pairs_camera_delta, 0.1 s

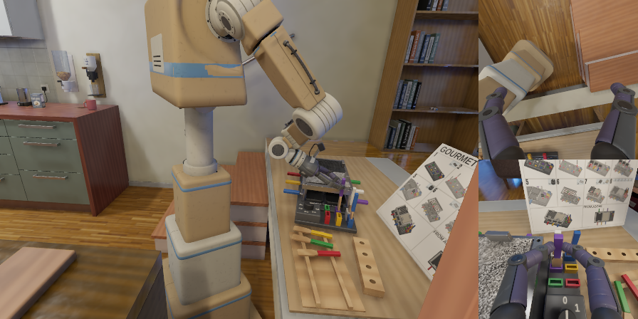R 333 82 833, 85 52 -6, -26 33 -91, 7, tips 0 -12 145, 0 11 146. L -235 -149 1328, -2 93 36, 27 -34 90, 126, tips 0 90 136, 0 -90 137. Base. Camera 515, 3 -94 -35

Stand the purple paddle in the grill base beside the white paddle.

R: position x=-1 y=+13 z=+6 grip=-7 thumb thumb_x=+0 thumb_y=+21 thumb_z=-11 index index_x=+0 index_y=-32 index_z=-19 | L: position x=+0 y=+0 z=+0 thumb thumb_x=+0 thumb_y=+0 thumb_z=+0 index index_x=+0 index_y=+0 index_z=+0
